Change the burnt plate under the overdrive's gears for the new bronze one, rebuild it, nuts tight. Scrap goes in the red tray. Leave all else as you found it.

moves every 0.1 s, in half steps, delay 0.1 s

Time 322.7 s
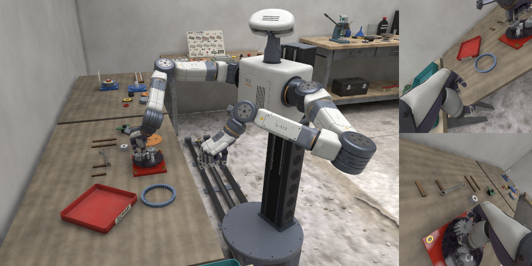C526 R432663531500600500431500572019t515523624i516570625m507544566r490540559l479540554e457587590 L509637463500600500597500524033t515486624i515421625m506456574r491460566l479461559e607607434

R500488500
R500476500m500501499r499501499l500501499
R500464500
R500456502
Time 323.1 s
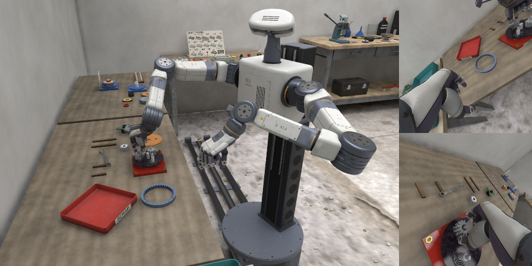C526 R432660531500600500431500572020t515523624i516570625m507545564r490541557l478541552e457586590 L509637463500600500597500524033t515486624i515421625m506456574r491460566l479461559e607607434

R496448510t501507499i501493499m500500499r500502499
R490448523t501509498i501491498l500500499
R478466555t501511498i501489498
R465488587t501512497i501488497
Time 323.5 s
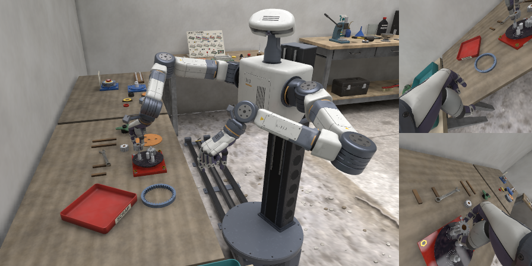C526 R431651534500600500431500572019t515523624i516570625m507545563r490543556l478542551e457581593 L509637463500600500597500524033t515486624i515421625m506456574r491460566l479461559e607607434

R457504610t501514497i501486497
R454506616i501486496
R456506616t501514497
R456506614e509498603
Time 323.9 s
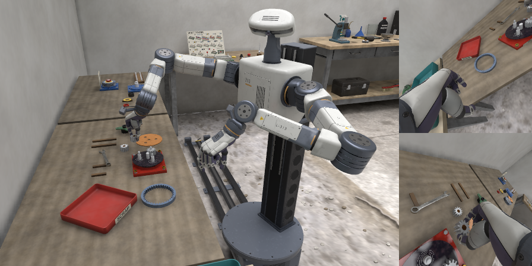C526 R423651555500600500431500572019t515523624i515569625m507545563r490543556l478542551e456580612 L509637463500600500597500524033t515486624i515421625m506456574r491460566l479461559e607607434

R463526597e510506583
R471548576
R483566542
R491570515
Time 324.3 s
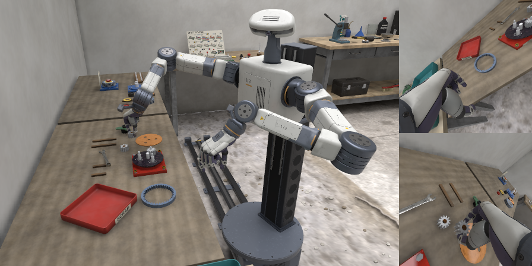C526 R416658573500600500431501572019t515523624i515569625m507545563r490543556l478542551e457582629 L509637463500600500597500524033t515486624i515421625m506456574r491460566l479461559e607607434

R500562500
R502550498
R500534500
R500522500
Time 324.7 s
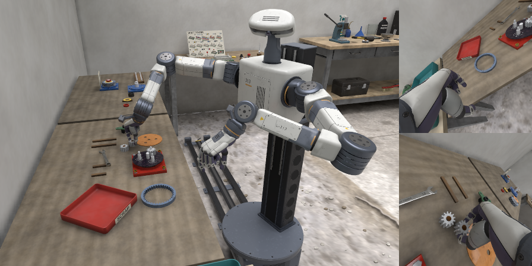C526 R416669574500600500431500572019t515523624i515569625m507545563r490543556l478542551e456587628 L509637463500600500597500524033t515486624i515421625m506456574r491460566l479461559e607607434

R500512500
hold
hold
hold
Rt500507499i501493499
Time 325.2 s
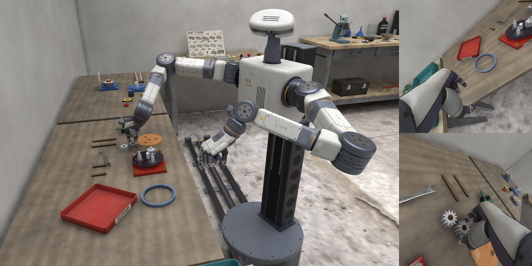C526 R415672574500600500431500572019t515523624i515569625m507545563r490543556l478542551e456589627 L509637463500600500597500524033t515486624i515421625m506456574r491460566l479461559e607607434

Rt501500500i500499500
Rt500498500i500502500
Rt500496500i500504500
Rt499492500i500509500m500499503r500499502l500499501
Rt499492500i500509500m500499506r500498505l500500503
